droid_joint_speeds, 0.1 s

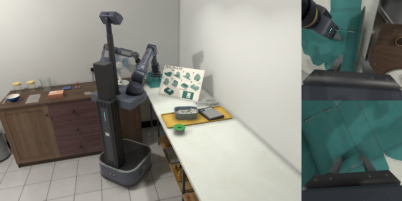R joints -17 63 -10 77 -14 22 -2, 635 -52 18, 36 16 -92, 40 -92 0, 60. L joints 19 56 46 86 -62 52 -89, 585 83 106, 24 -24 -94, -66 67 -34, 54. Torso joints 579. Base. Camera -1539 -1283 935, 77 47 -43, 50 -86 -4

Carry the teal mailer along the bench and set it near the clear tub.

[0.00, 0.00, 0.00, 0.00, 0.00, 0.00, 0.00, 0.45, 0.01, 0.16, -0.16, 0.02, -0.14, -0.21, 0.05, 0.67, 0.001, 0.000, 0.000, 0.00]
